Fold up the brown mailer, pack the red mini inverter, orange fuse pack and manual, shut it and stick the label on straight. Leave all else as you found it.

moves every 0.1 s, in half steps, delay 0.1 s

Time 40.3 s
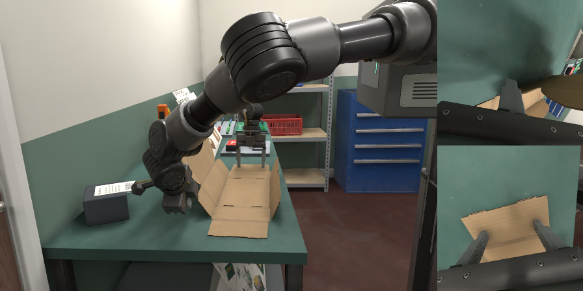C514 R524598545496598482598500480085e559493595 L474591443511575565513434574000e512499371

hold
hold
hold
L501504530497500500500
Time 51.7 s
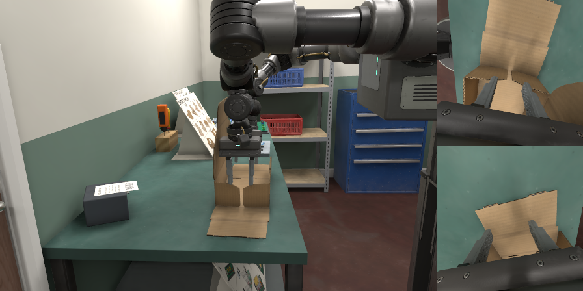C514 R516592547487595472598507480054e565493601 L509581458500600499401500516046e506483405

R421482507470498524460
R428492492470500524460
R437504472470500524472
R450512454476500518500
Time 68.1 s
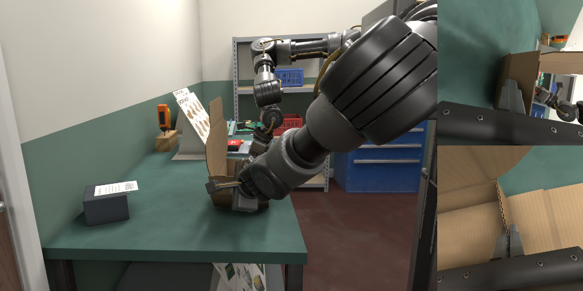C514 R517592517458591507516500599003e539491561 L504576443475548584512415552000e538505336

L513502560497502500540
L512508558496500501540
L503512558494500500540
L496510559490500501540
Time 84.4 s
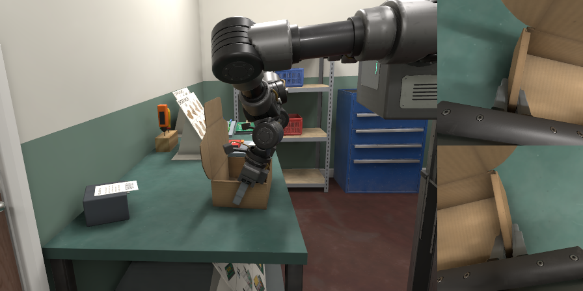C514 R521593516459591510521499598010e538491556 L506595459460591509522500598009e506493412

R496516496497500500507
R497518497497500500507
R499518496
R499512496
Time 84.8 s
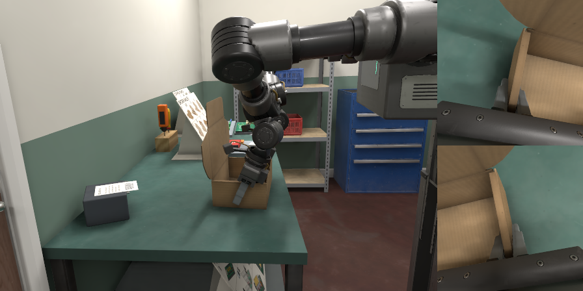C514 R520595516459591509522500598010e538492557 L506595459460591509522500598009e506493412

hold
hold
R499508496500498500520 L497500500
R499504496 L497496500
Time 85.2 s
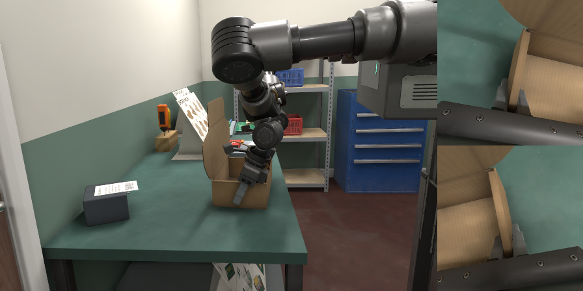C514 R521595516460591509521500598030e538493557 L506595459459591509522500598009e506493412

L497494500
R496492499
R497452500e497456494 L501498501
R499412501499502501540e501420501 L499498501
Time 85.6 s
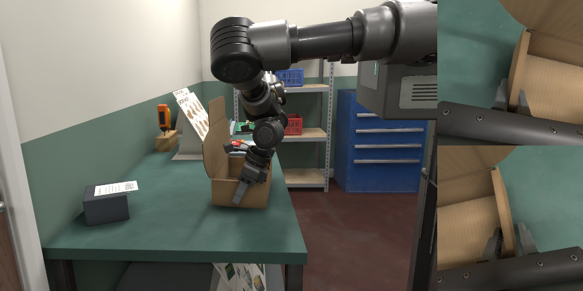C514 R520591516459591509521500598030e538489556 L505594459458590509523500597009e506493413

R500400511497506500540e508408514 L484498507
R498414527499512499540 L467498515
R494444554496522496527 L460500519
R492468575492532494500 L459500521
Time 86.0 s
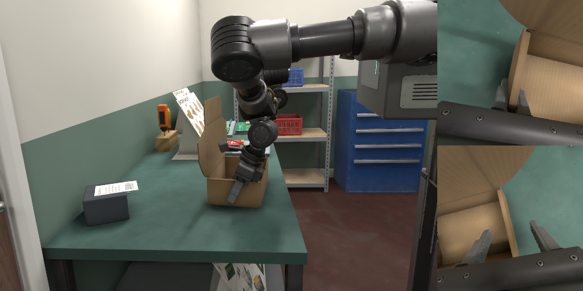C514 R520574521461591510530502596085e541473562 L500594461458590509523501597009e506493412

R490480585490538493500 L459498521
R489482586490538493500 L459498521500502500500
R492482583490538493500 L459498518e498490507
R493480582490538493500 L457498516e501494510
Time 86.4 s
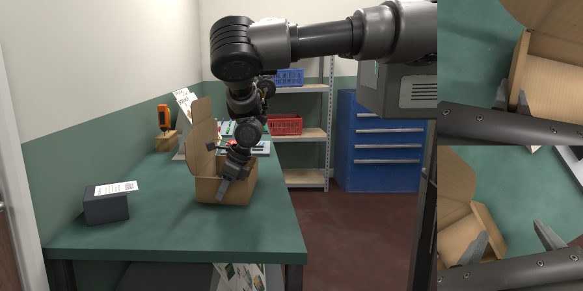C514 R518570539469594513555506583085e550470579 L491594466459591509524501597009e506492413

R492480583490538493500 L459498518
R489486583490536493500e542488554 L463498516501500501521
R489490583490538493500 L477498511
R492492583490538493500
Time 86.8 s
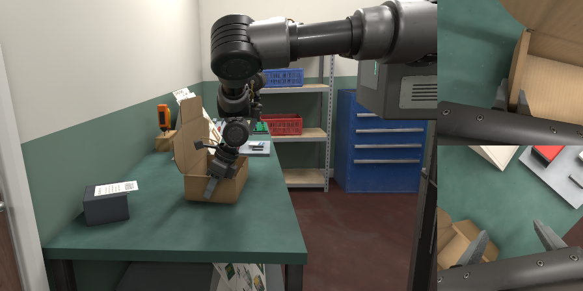C514 R516566559479597513578509562085e559468592 L483594469458590509524501597024e506492415

R493498582492538494500 L500500500
R492500583492538494500 L501494499
R490506582490538493500 L510458496
R490510582490538493500 L517420495500500500510
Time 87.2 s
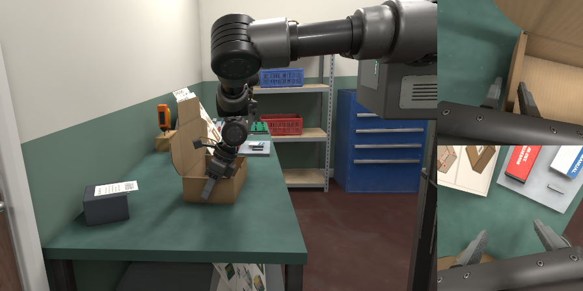C514 R514566575486598511591508540085e566470600 L484590469458590510524501597030e506489414

R492512581492538494500 L521402493499502499500
R492512581492538494500e514512514 L521404488497504497500e505418479
R492514581492536494500 L512422475496514493500
R490516582492536494500 L502440462492524489500
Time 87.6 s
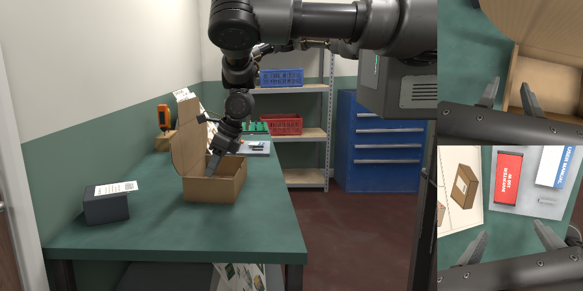C514 R512569592493600507599506513085e569473603 L488571466460591510529501596040e506474408

R489518578490536493500 L496454456490530484500
R489516575492536494500 L496456453489530483500
R492512564493530496500 L495456452489532483500
R495508547494522497500 L496456453489532486500
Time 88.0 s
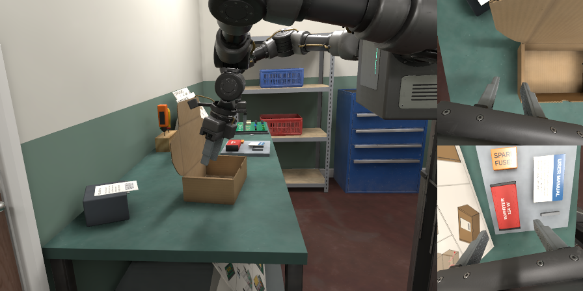C514 R510573608499600501599501488085e568479603 L487562456473596511549504587040e508465396

R497504525499512499500 L498456452489532486500
L498456452487530484500
L495456449489530483500
R501500499500500500500 L496456450490530484500e517462478
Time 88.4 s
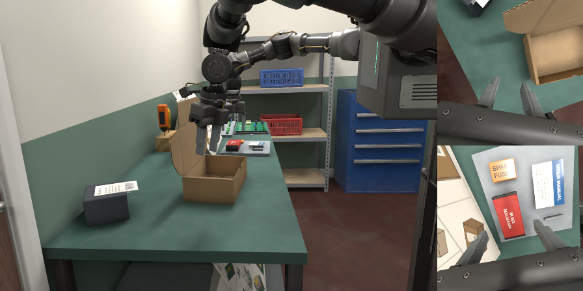C514 R510573611500600500598500483085e567480602 L486552446486599507568504573040e512458388

L496456450489532486500
L496456453489532486500
L498464463490524487500
L498474472493518490500
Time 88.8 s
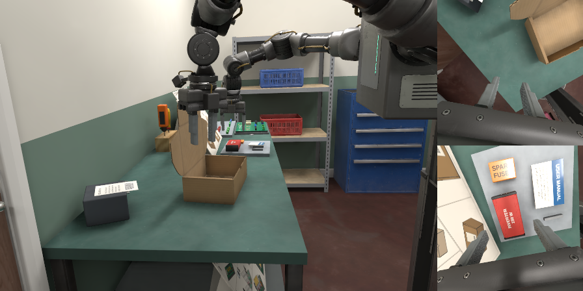C514 R510573611500600500598500482085e567480602 L485543437497600502583501556040e515451385

L499488484
hold
R500498500
hold
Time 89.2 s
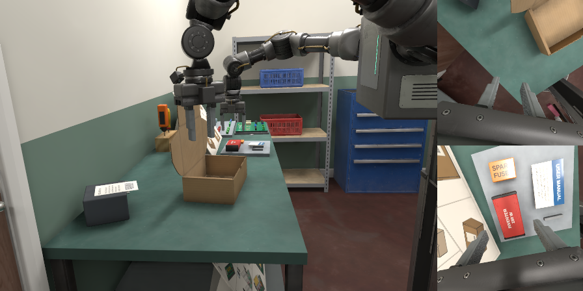C514 R510573611500600500598500482085e567480602 L485542435500600501585500553040e516450385

hold
hold
R501500499
L501500499
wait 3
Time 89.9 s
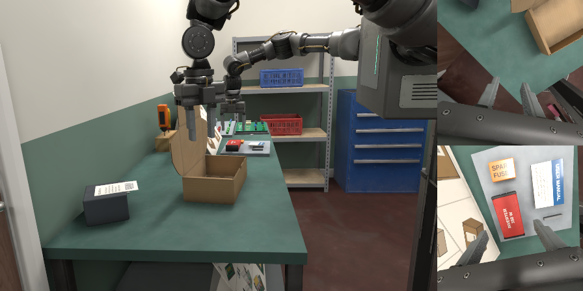C514 R510573611500600500598500482085e567480603 L485542435499600501585500553040e516450385

R500536500
R500572500
R500584500
R499576501
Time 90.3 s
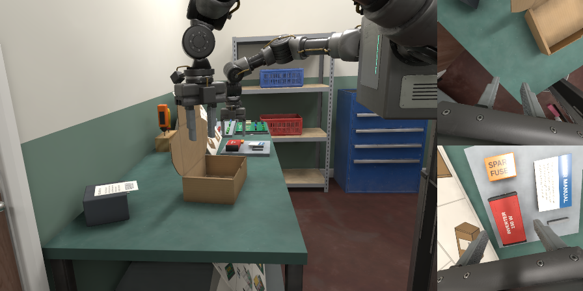C514 R510587611500600500598500482085e565488601 L485542435499600501585500553040e516450385

R499556499
R501534499
R501514499
R500504500
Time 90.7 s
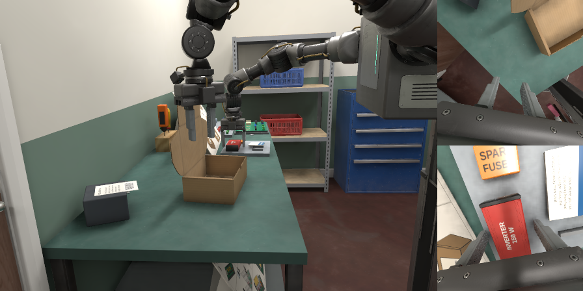C514 R510593611500600500598500482085e564494600 L485542435499600501585500553040e516450385

hold
R500500500500500500492
hold
hold
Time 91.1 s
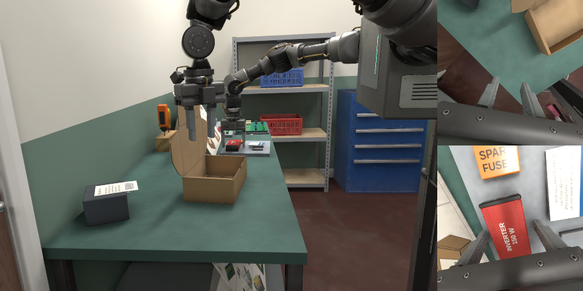C514 R510593611500600500598500482077e564494600 L485542435499600501585500553040e516450385

R501500499500500500492
hold
R500500500500500500492
hold
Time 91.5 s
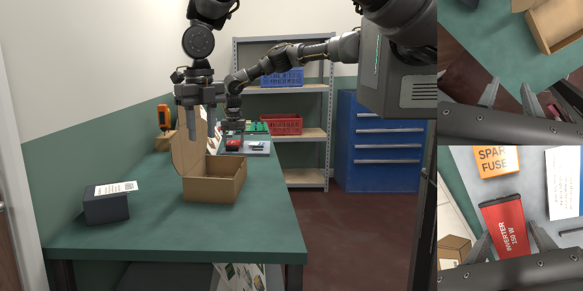C514 R510593611500600500598500482061e564494600 L485542435499600501585500553040e516450385

R500500500500500500492
hold
R501500499500500500492
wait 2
R500470497
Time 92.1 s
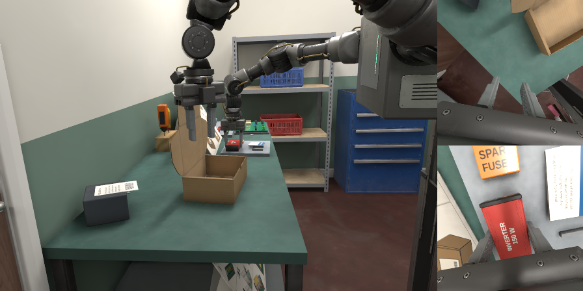C514 R510593611500600500598500482058e564494600 L485542435499600501585500553040e516450385

R499438493
R496412476
R495408455
R494424433500502500500
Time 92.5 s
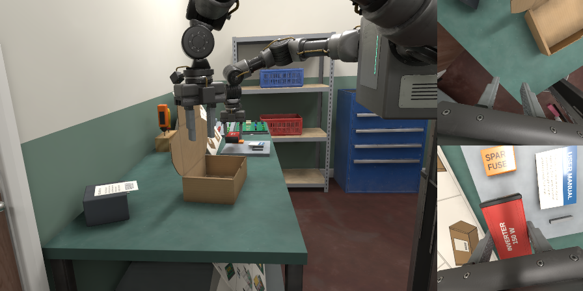C514 R509576604499600500598501482058e566484602 L485542435499600501585500553040e516450385

R494448419
R494472405
R493488395
R494494388
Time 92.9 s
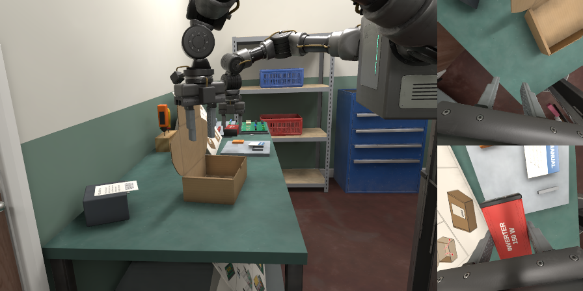C514 R508571586500600500598500481058e564480599 L485542435500600501585500553040e516450385

R496496390499502499500
R494496388e462494456
R493496387e458482446
R490496390499502501500e458484443
